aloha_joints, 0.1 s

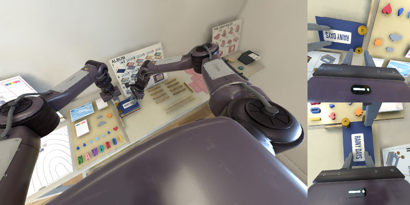R joints 79 37 -109 77 -43 19 43, 540 -112 70, 0 50 -86, 100 0 0, 34. L joints 81 -4 -102 42 -76 3 141, 572 -4 99, -1 0 -100, -5 100 0, 34. Torso joints 804. Base. Head -31 58. Camera 116 -37 700, 45 -27 -85, -51 -86 0
[1.417, -0.071, -1.789, 0.742, -1.318, 0.048, 2.461, 0.31, 1.379, 0.648, -1.895, 1.343, -0.749, 0.337, 0.758, 0.31, 0.804, 0.000, 0.000, 0.000, -0.537, 1.012]

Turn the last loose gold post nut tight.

[1.386, -0.077, -1.733, 0.703, -1.335, -0.006, 2.672, 0.31, 1.375, 0.645, -1.898, 1.339, -0.748, 0.334, 0.757, 0.31, 0.804, 0.000, 0.000, 0.000, -0.536, 1.011]
